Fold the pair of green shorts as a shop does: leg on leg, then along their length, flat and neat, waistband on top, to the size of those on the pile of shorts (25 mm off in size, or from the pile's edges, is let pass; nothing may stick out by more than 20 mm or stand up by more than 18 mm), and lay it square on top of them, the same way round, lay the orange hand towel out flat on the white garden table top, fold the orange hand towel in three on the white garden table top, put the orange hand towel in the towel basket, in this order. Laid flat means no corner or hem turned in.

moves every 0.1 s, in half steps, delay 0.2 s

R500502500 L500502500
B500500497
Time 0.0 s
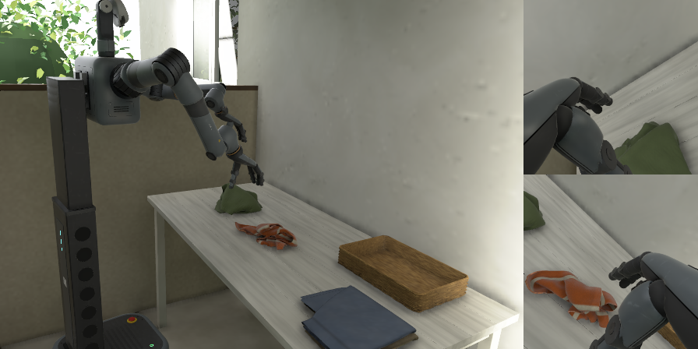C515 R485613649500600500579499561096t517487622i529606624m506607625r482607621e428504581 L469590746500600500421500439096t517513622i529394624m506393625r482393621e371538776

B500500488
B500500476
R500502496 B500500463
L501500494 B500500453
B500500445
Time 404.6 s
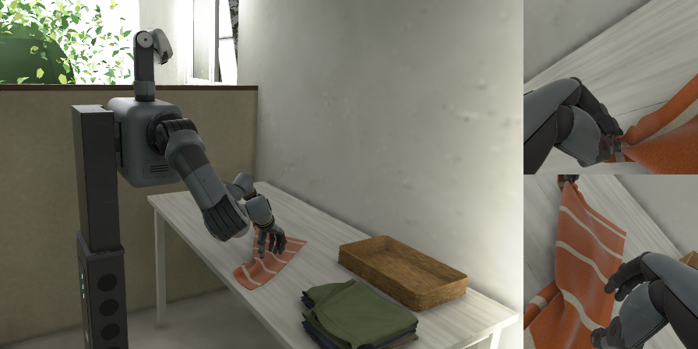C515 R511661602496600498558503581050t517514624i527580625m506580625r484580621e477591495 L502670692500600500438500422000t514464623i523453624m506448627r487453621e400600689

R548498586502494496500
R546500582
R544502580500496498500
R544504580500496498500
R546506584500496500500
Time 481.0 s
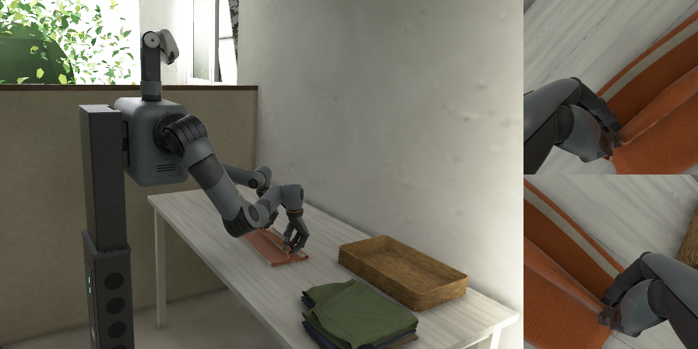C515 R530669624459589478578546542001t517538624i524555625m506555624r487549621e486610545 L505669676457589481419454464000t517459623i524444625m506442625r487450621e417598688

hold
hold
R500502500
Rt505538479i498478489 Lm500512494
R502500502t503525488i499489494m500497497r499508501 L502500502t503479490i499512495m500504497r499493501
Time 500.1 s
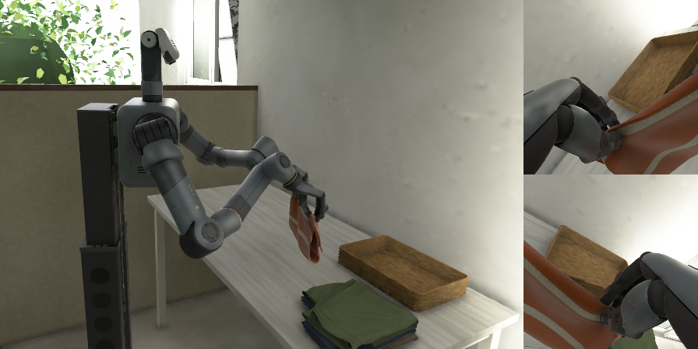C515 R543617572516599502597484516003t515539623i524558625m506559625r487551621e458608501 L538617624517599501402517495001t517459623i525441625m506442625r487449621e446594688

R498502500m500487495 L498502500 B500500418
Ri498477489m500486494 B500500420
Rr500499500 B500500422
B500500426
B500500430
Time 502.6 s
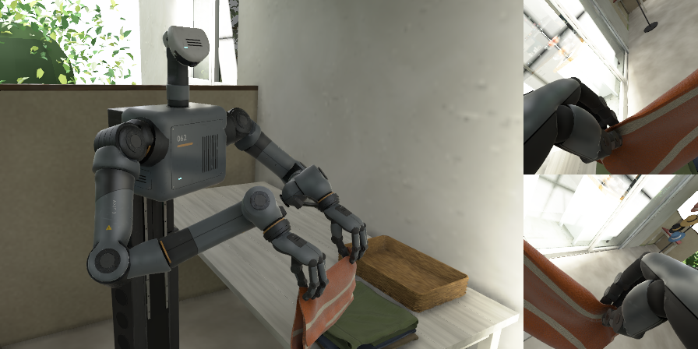C515 R530617458514599491583483447003t512538623i524556625m506559625r487551622e420608462 L560617500513599490423517561001t518459623i525441625m506443625r487449621e534594609

B552500500
B544500500
B534500500
B523500500
B512500501
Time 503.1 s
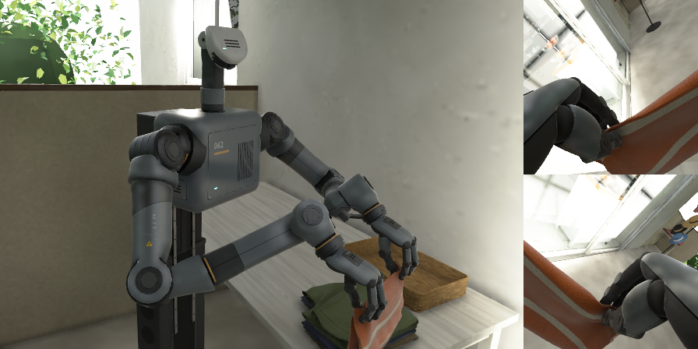C515 R555617440513599491583484447003t512538623i524556625m506559625r487551622e445608445 L586617483513599490423516561001t518459623i525441625m506443625r487449621e559594592

B503500503
B499500510
B499500521
R502502502 L502502502 B500500532
B500500541
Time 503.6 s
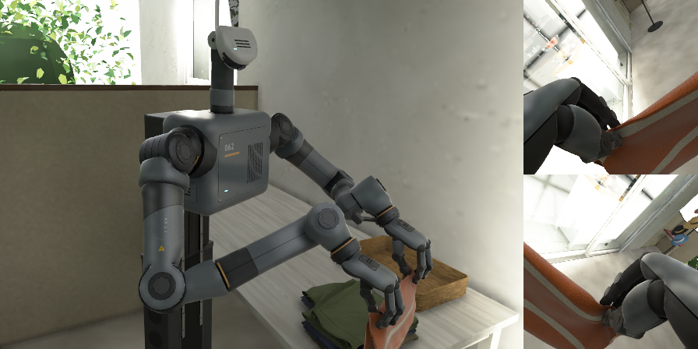C515 R561617438514599491584484448003t512538623i524556625m506559625r487551622e451608441 L591617481513599490422517561001t518459623i525441625m506443625r487449621e564594589

L504504504 B500500549
B500500557
R498500504t509537480 B500500562
B500500568
B500500574
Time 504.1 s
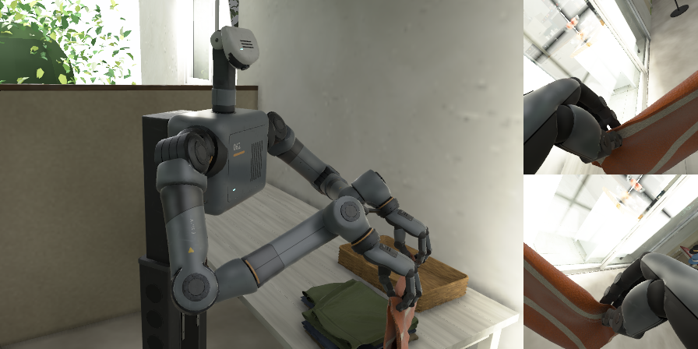C515 R577617456515599493591484462003t513538623i524556625m506559625r487551622e467608441 L599617503515599492413516547001t518459623i525441625m506443625r487449621e554594606

L502502502 B500500578
B500500579
R498500502 B500500580
B500500580
R498500500500498500500 L498500500500498500500 B500500578
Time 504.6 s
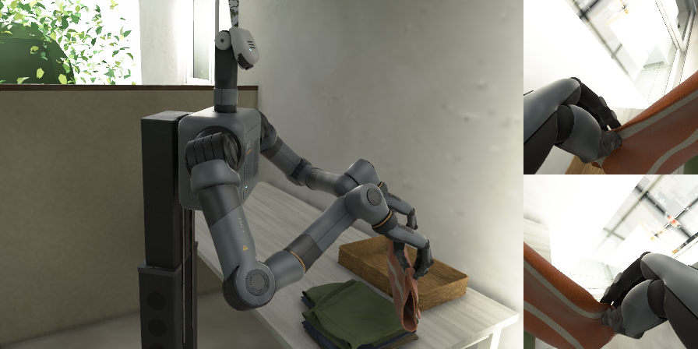C515 R596617492516599497598484489003t514538623i524556625m506559625r487551622e495608447 L604617544516599497404517521001t517459623i525441625m506443625r487449621e532594630

B500500575
B500500570
B500500564
B500500558
B500500551
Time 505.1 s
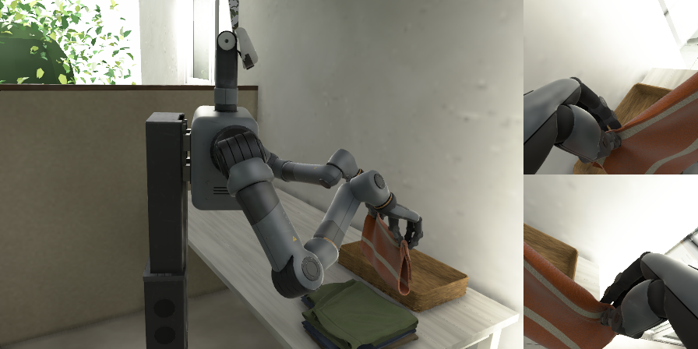C515 R604617534516599502597484518003t515538623i524556625m506559625r487551622e521608461 L597617586516599501402517492001t517459623i525441625m506443625r487449621e504594647

R500502496 L500502498 B500500542
B500500532
Rt507537480 L502502496 B500500522
Lm500513494 B500500513
R502502496
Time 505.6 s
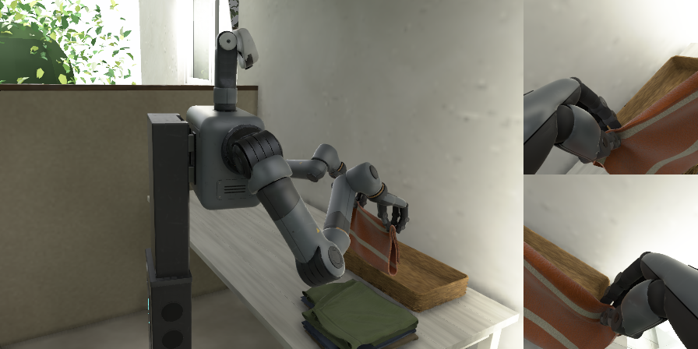C515 R603617560515599505592484535003t515538623i524557625m506559625r487551621e534608474 L587617610516599504405517474001t516459622i525442625m506442625r487449621e484594653

L500500498
hold
hold
hold
hold
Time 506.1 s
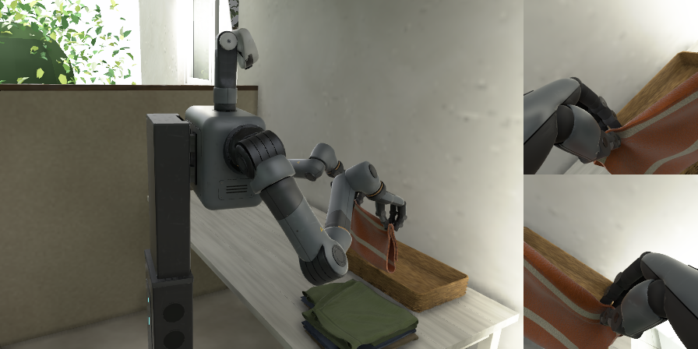C515 R602617562515599506591484538003t515538623i524557625m506559625r487551621e536608475 L585617612516599505405517472001t516459622i525442625m506442625r487449621e481595653

hold
hold
hold
hold
hold
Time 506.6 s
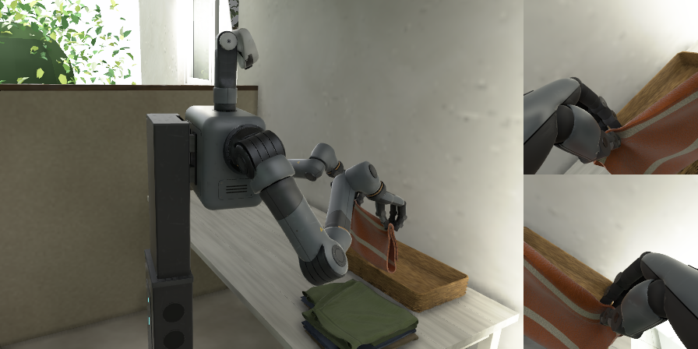C515 R602617562515599506591484538003t515538623i524557625m506559625r487551621e536608475 L586617612516599505405517472001t516459622i525442625m506442625r487449621e482595653

hold
hold
hold
hold
hold
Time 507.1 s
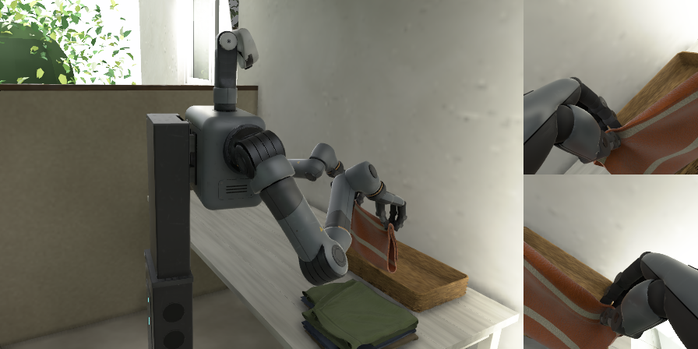C515 R602617562515599506591484538003t515538623i524557625m506559625r487551621e536608475 L586617612516599505405517472001t516459622i525442625m506442625r487449621e482595653

hold
hold
R512502503500498500500 L510502501500498500500
R525504506 L520504504
R531504507500496500500 L527506506500496500500
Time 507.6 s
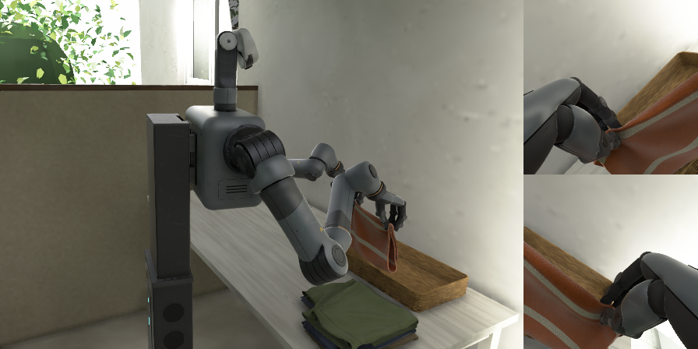C515 R602617562515599506591484538003t515538623i524557625m506559625r487551621e536608475 L586617612516599505405517472001t516459622i525442625m506442625r487449621e482595653

R531504507 L529506505500496500500
R533504507500496500500 L529504505500496500500
R533504507502496500500 L529506505500496500500
R535506509502496498500 L529506505500496498500
R535508511500494498500 L531506507500496498500
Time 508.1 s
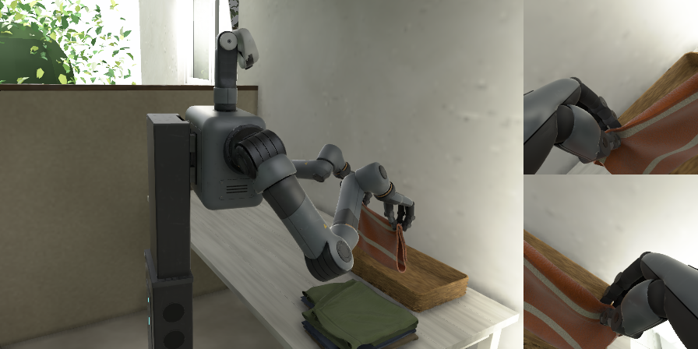C515 R610618564515599506590484540003t515538623i524557625m506559625r487551621e539606478 L592618613516599505406516469000t516459622i525442625m506442625r487449621e487595651

R537506511500494500500 L533508509500496500500
R537506511502496500500 L533508509500496500500
R539508510502496500500 L533510507500496500500
R539508510500496498500 L533508509500496498500
R539508512500496498500 L533508509500496498500
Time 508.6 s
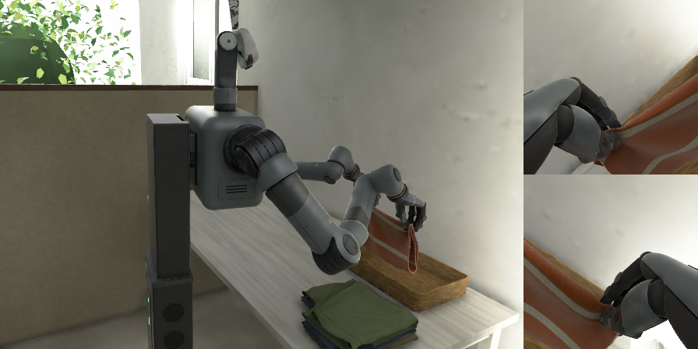C515 R621619567515599507588483544003t516538623i524557625m506558625r487551621e544604481 L601620616516599506408517465000t516459622i524442625m506442625r487449621e493594648

R539508512500496500500 L535510511500496500500e525490490
R541510512500496500500 L537510511502496500500e527488489
R544512514 L537510511502496500500
R542512514500496500500 L535512511500496500500
R541510512 L535514511
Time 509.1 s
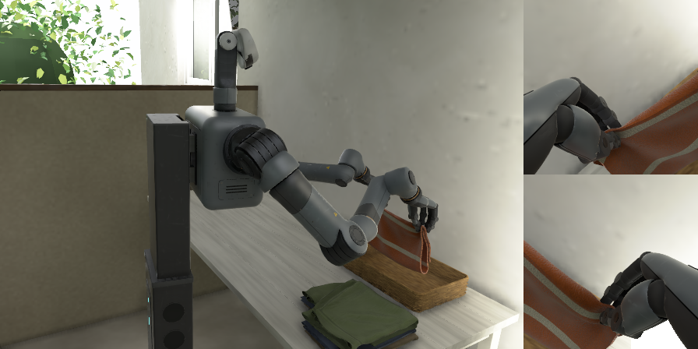C515 R632621571515599508587483547003t516538623i524557625m506558625r487551621e549600486 L611622618516599507409517462000t516459622i524442625m506442625r487449621e500592644

R539512512502496498500 L533514511500496498500
R538514515502496498500 L531514511
R536514515500496500500 L527516512500496500500
R535514513500496500500 L525516512
R531518513 L525520514500498500500
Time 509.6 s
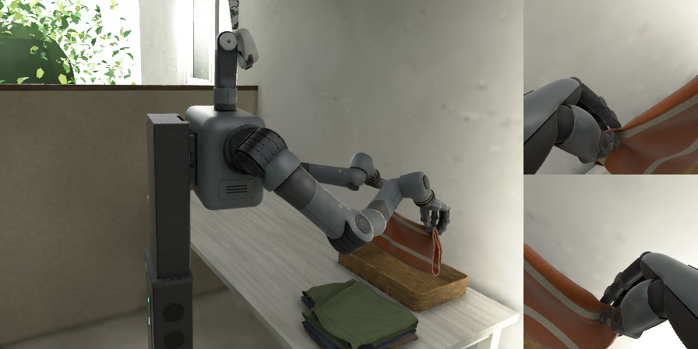C515 R643625575515599509585483550003t516538623i524557625m506558625r487551621e554596494 L621625622516599507410517459000t516459622i524442625m506442625r487449621e506591640

R527520513500498498500 L523522512500498498500
R528522515500496498500 L521524512
R526526516 L519526512500498500500
R523530512 L515528511
R517532510500498500500 L511528507500498500500
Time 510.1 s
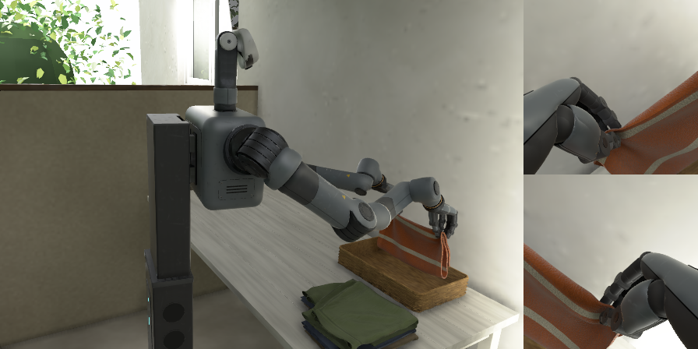C515 R652629579514599509583483552003t516538623i524557625m506558625r487551621e557591502 L628631625516599507411517457000t516459622i524442625m506442625r487449621e511589635

R511530507 L506528503
R506530503 L504528502
R504530502498500502500 L502528500500500502500
R502528500 L500524502
R500518500 L500516502
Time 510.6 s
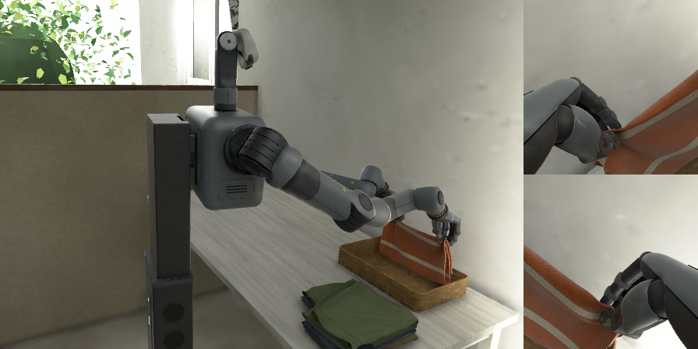C515 R656638582514599509583483553003t516538623i524557625m506558625r487551621e558588510 L631638627515599507412517456000t516459622i524442625m506442625r487449621e513590631

hold
hold
hold
hold
hold
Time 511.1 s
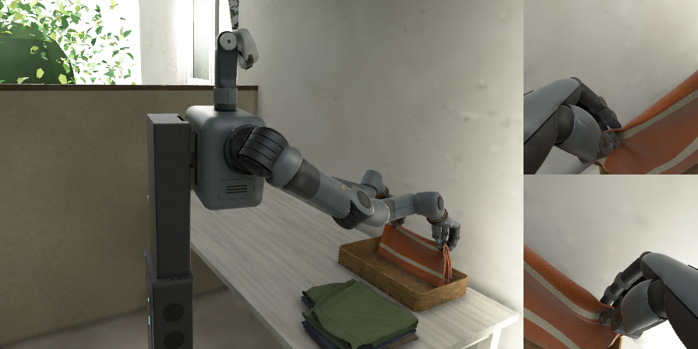C515 R657642582513599508583485553003t516538623i524557625m506558625r487551621e558587512 L631642627514599507412516456000t516459622i524442625m506442625r487449621e513590630

hold
hold
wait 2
R508504503 L507504505
R515508509 L513508509
R515510509502500498500 L515512509
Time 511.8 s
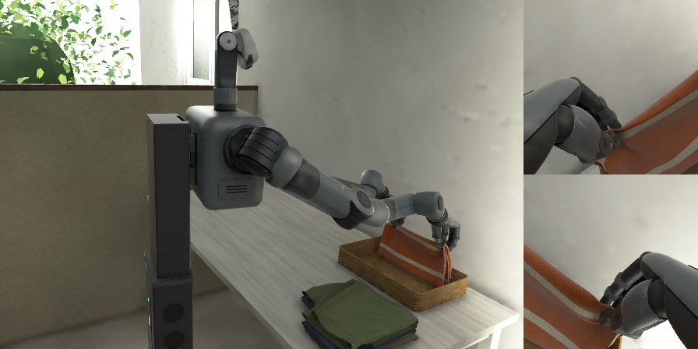C515 R657641582513599508583485553003t516538623i524557625m506558625r487551621e558587512 L631641627514599507412516456000t516459622i524442625m506442625r487449621e513590630

R511512507 L513512507500498498500
R506514501 L506514503
R502516500 L500518500500500500500
R498522498 L496520500
R496522500498498500500 L496522498498500502500
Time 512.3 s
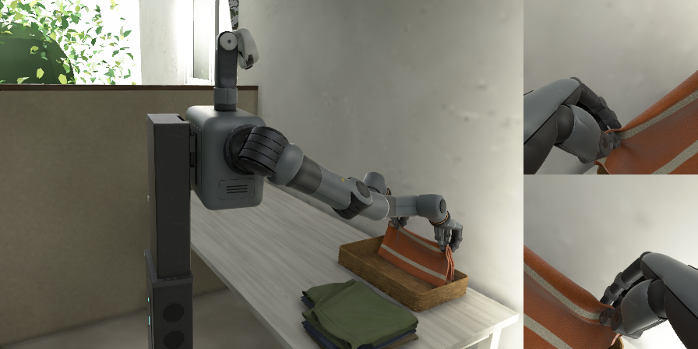C515 R660644583514599509583483553003t516538623i524557625m506558625r487551621e558583520 L634644629515599507412516455000t516459622i524442625m506442625r487449621e516589626

R494522497498500502500 L494522497
R491516495498500502500 L491518495498500502500
R485516491498500504500 L485514491498500504500e493504509
R481512488498500504500 L481510488e489504513
R479512488498500502500 L479510488498500502500e485510511
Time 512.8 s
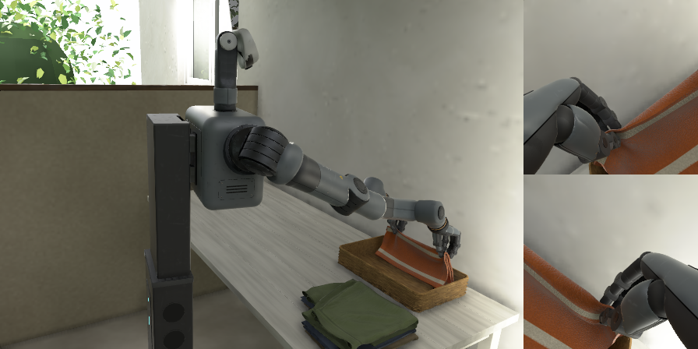C515 R658649583513599508583485553003t516538623i524557625m506558625r487551621e557582523 L633650628513599506412514455000t516459622i524442625m506442625r487449621e516590625

R479512488498498502500 L477512490498500504500e487512509
R479512488498498504500 L479512490498500504500e489510509
R479512490496500504500 L481512488498500504500
R481512488 L479514490498500504500
R479512488498500502500 L481512490498500504500
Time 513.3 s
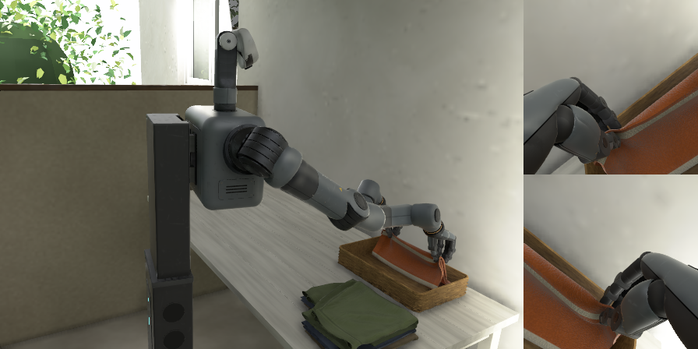C515 R653652580510599507583488554003t516538623i524557625m506558625r487551621e556590514 L627652625510599505411511455000t516459622i524442625m506442625r487449621e512593628

R479512488498500504500 L481512490498500504500
R481512488498500504500 L479512488498500504500
R481514490498500504500 L481512488498500504500
R481516490498498504500 L481514490
R481516490 L481516490498500502500
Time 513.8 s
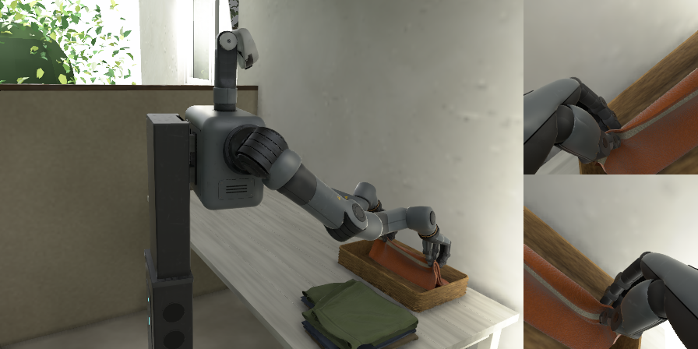C515 R648655576507600504584492553003t516538623i524557625m506558625r487551621e554595507 L622655622507600503411507455000t516459622i524442625m506442625r487449621e509595629

R481516490498500502500 L481516490498500502500
R481516490 L483516490498500502500
R483516490498500502500 L483518492
R483518490 L483518492498500502500
R483518492498500502500e497506484 L483518490498500504500
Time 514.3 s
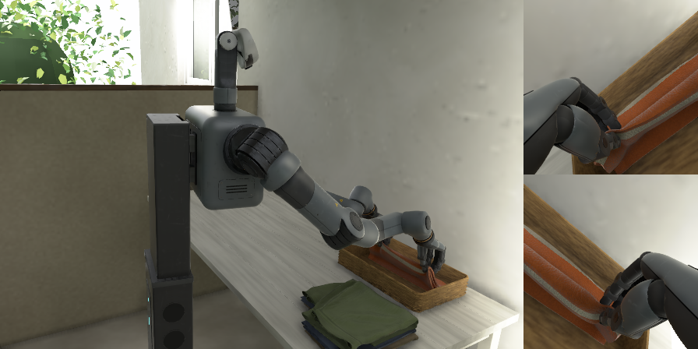C515 R642659573505600503584495554003t516538623i524557625m506558625r487551621e551599503 L616659619504600502411505455000t516459622i524442625m506442625r487449621e506598630

R483518492498500504500 L483518492
R485518491 L485516491500500502500
R485518491498498502500 L485516491498500502500
R485516491498498502500 L485518491498500502500
R487518493498500502500 L487518493498500502500
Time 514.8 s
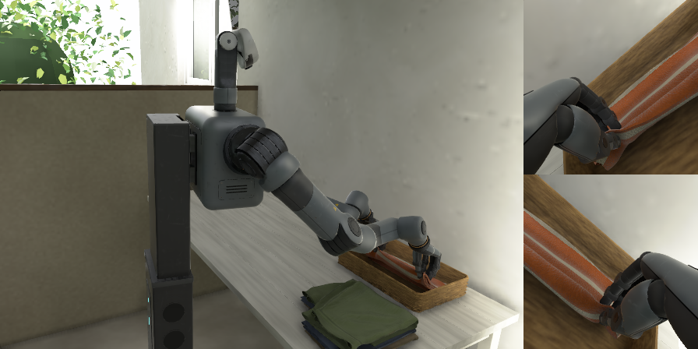C515 R638664571502600502584497554003t516538623i524557625m506558625r487551621e549601499 L612664616502600501411503455000t516459622i524442625m506442625r487449621e503601630

R487518493498500502500 L487518493498500504500
R487516493498500502500 L487516493
R487516493 L487516493
R487516493 L487516493
R489514493 L489516493
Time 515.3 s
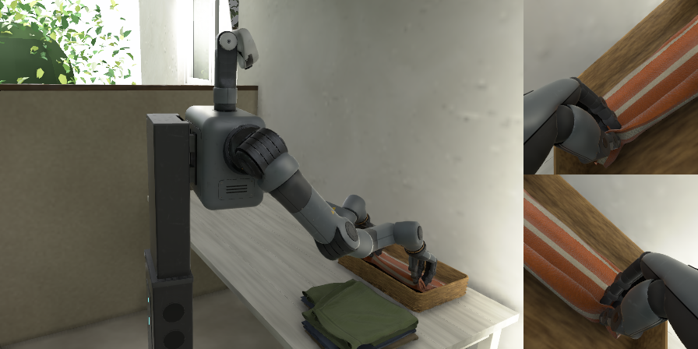C515 R634668569500600500584500554003t516538623i524557625m506558625r487551621e547603497 L608668614500600500411500455000t516459622i524442624m506442625r487449621e501602629

R489514493 L489514493
R491514495500500502500 L489514495e496500504
R494510497
hold
hold
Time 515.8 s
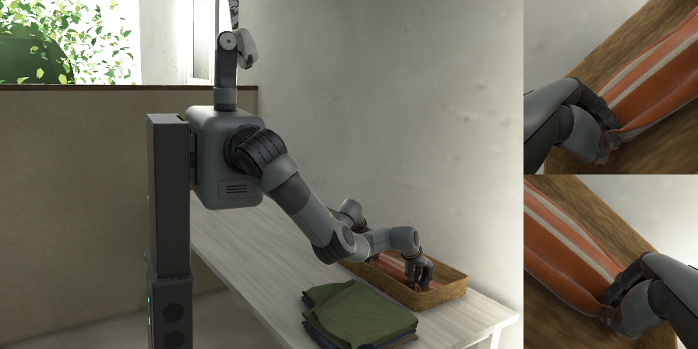C515 R631672567500600500584500554003t516538623i524557625m506558625r487551621e545605496 L605672612500600500411500455000t516459623i524442624m506442625r487449621e499604629

L500504500
Rt506537480 Lt506466482m500512494
R500500500t504524489i499488494m500496497r499507501 L500500500t504479490i499511495m500504497r499493501
R500498500t502498498i501508499m500511499r498517501 L498496500t502506500i501492500m500489500r499485501
R500496500t501478500i502518500m500519500r497528501 L498494500t501526501i502480500m500485499r498474501
R500494500t501474500i502523500m500517500r498520499 L500494500t501529501i502478500m500480499r498481500
R500492500t500474500i502519500m500515500 L500494500t500525501i502483500
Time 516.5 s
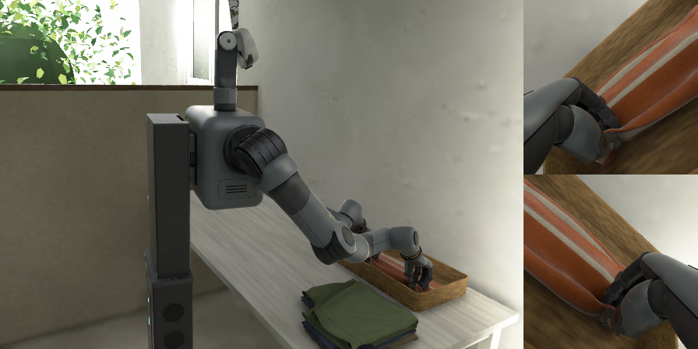C515 R631671567500600500584500554005t516538623i525559624m506561624r487557622e545605495 L605671612500600500411500455003t516460622i525440624m506439625r486442621e499604630

R500494498t500490500i501508500m500507500r499505499 L500494500t500510500i501494500m500492500r499494499
Rt500498500i500501500m500503500 Lt500502500
hold
Lt500498500
Lt500499500
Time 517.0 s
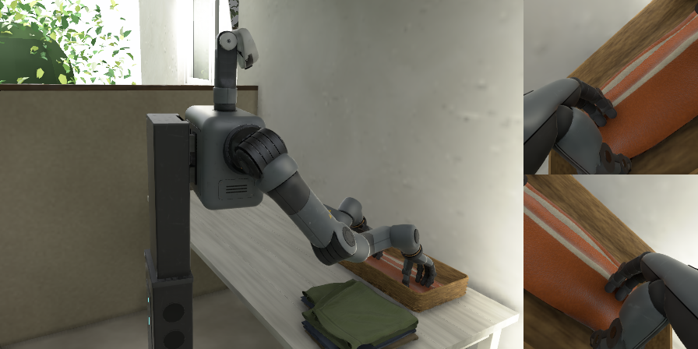C515 R631670566500600500584500554053t517512623i527581625m506581624r485579621e545605494 L605670612500600500411500455052t517488624i527419625m506420624r485421621e499604630

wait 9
R496488500500500498500 L496486498
R494474499 L494472497
R494466497 L494464497
R494464497 L494462497
R496464498 L496460496
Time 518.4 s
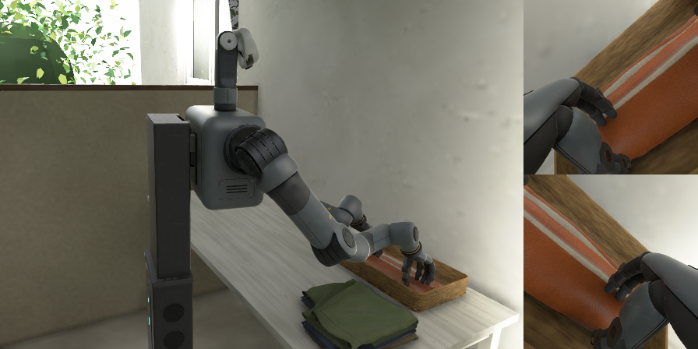C515 R630667567500600500584500554051t517513623i527580625m506581624r484580621e544605493 L604666612500600500411500455051t517487624i527420625m506420624r484420621e498603632

R498462498 L498460498
R498460498 L498458498
R498460498 L496456498
R496458498 L494456499502502498500
R494458499500500498500 L492456499e498490518
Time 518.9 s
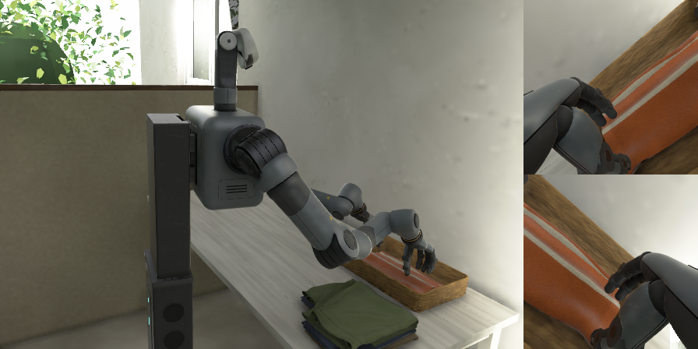C515 R629656566501600500584499554051t517513623i527580625m506581624r484580621e545604489 L603655611500600500411500455051t517487624i527420625m506420624r484420621e497602635

R488458499 L486456501502502498500e494490523
R482460502502502498500 L480454506502502496500e486494521
R476460506504502496500 L475456508502500496500e480496522
R472458507 L471456509502502496500
R469460507502502498500 L467458511502502498500
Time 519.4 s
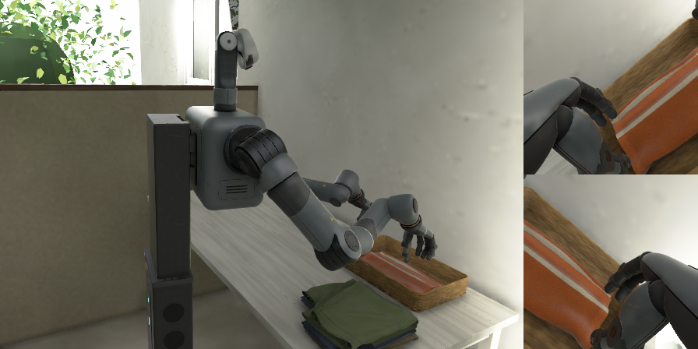C515 R627644566502600501584498553051t517513623i527580625m506581624r484580621e545604485 L600642611503600501410503456051t517487624i527420625m506420624r484420621e495600640

R467462509502502496500 L465462513502502498500
R467466509502502496500 L467466513502502496500
R467466509502502498500 L467470515
R467470509502502498500e495500492 L467472515502500498500
R467472509502500498500 L465474515502502498500
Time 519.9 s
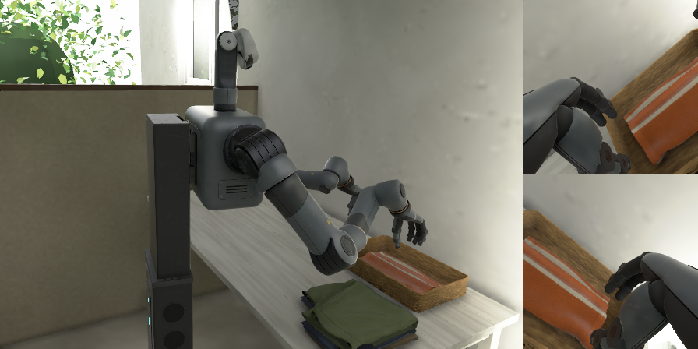C515 R618632568506600503585493552051t517513623i527580625m506581624r484580621e542606483 L591630614507600503410507458051t517487624i527420625m506420624r484420621e487599646

R465472507502500498500 L465474517502502498500
R463472510502502498500 L463476517
R463476510 L462476520502500498500
R463478510500500498500 L462478522502502498500
R463478510502500498500 L462480522
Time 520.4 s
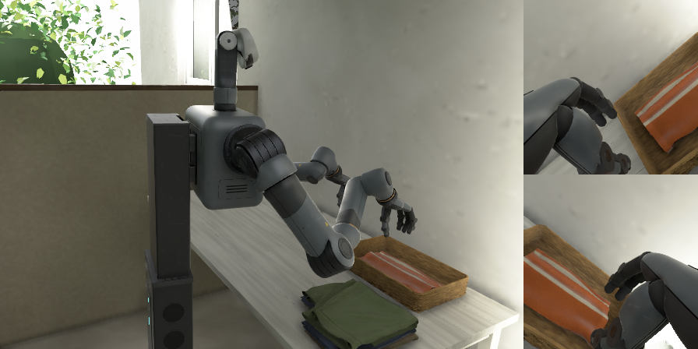C515 R609624570509599505586490550051t517513623i527580625m506581624r484580621e540607481 L582622619509600504409510459051t517487624i527420625m506420624r484420621e479597652

R463478510502502498500 L462482520e462484524
R463482508 L462484520500500498500
R463484508502502498500 L462486522502502498500
R463484510 L462490522
R463486510 L464492521500500498500
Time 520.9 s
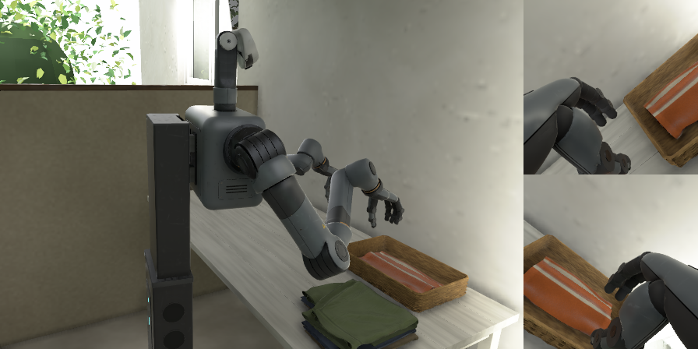C515 R599618573511599505586488549051t517513623i527580625m506581624r484580621e538608482 L571616625511599505409512460051t517487624i527420625m506420624r484420621e467594658

R467490507500500498500 L466492521500500498500
R471492507 L468494519
R482496504 L481498510
hold
L502502502502500500500
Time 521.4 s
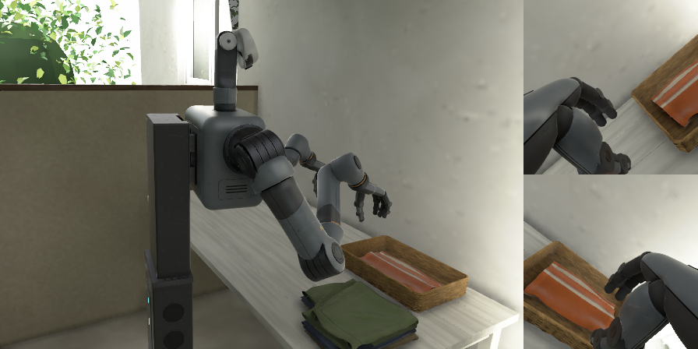C515 R589614575513599506586486549051t517513623i527580625m506581624r484580621e536610483 L561613631513599505409514461051t517487624i527420625m506420624r484420621e455590661

R502502500
hold
hold
hold
hold
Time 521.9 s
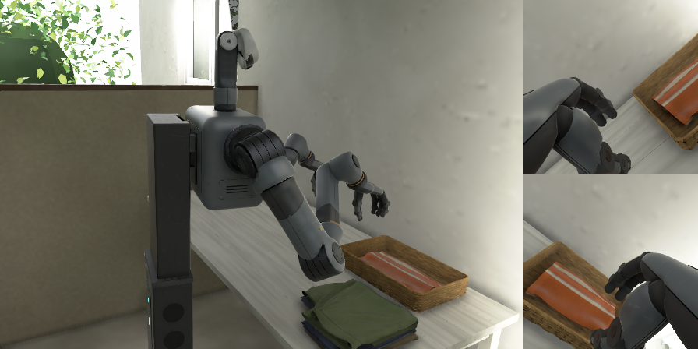C515 R588613575513599506586486549051t517513623i527580625m506581624r484580621e536610483 L561613631513599506409514461051t517487624i527420625m506420624r484420621e454590661

R498502500 L500502500
L498502500
L498502500
R500502500
hold
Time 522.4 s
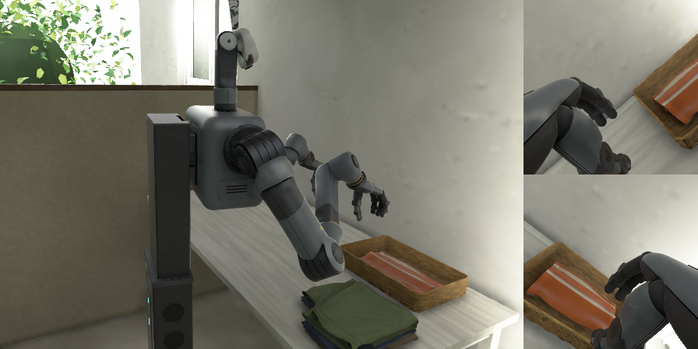C515 R588613575513599506586486549051t517513623i527580625m506581624r484580621e536610483 L561613631513599506409514461051t517487624i527420625m506420624r484420621e454590661

R508504499 L508504495
R520510496500498502500 L519508490498500502500
R529514493 L529514485498502502500
R533516491500498502500 L535516483
R533518491498498502500 L535516483498502502500
R533520493498496502500 L535518483
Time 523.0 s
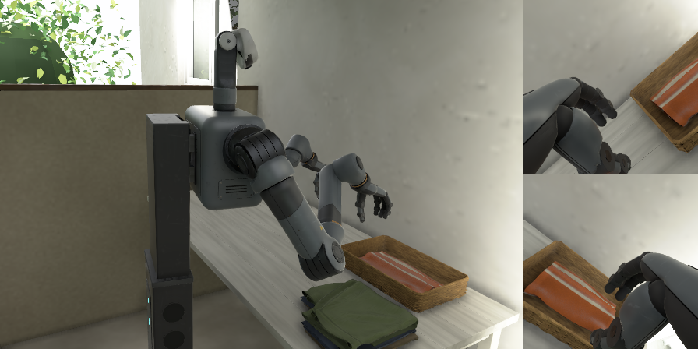C515 R592615575512599506586487550051t517513623i527580625m506581624r484580621e536610483 L564615629512599505409513461051t517487624i527420625m506420624r484420621e458591660

R533520493498496502500 L535520483498500502500
R533522493498496502500 L535520483498500502500
R535524493500496502500 L537522483500502502500
R535524493500496504500 L539524482500502502500
R535526493498498504500 L539524482498502502500e539504486
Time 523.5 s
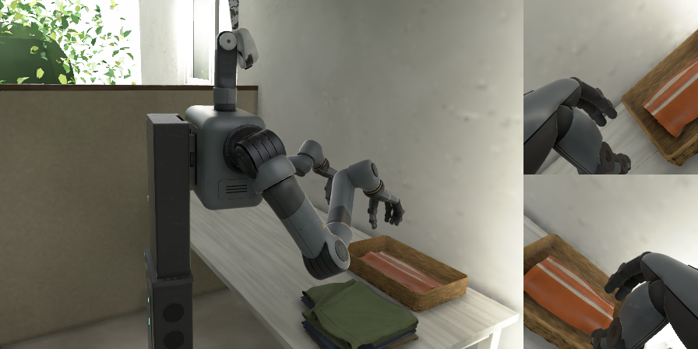C515 R601620573509599505584490553051t517513623i527580625m506581624r484580621e539608482 L574619625510599504408510462051t517487624i527420625m506420624r484420621e469595657

R536528495498498502500 L539526482498502502500e537502486
R536528497498496502500 L537528483498502502500
R534530495498496502500 L536528481498500502500
R534530497498496502500 L537528483498500504500
R534532497498494504500 L539528482498502504500
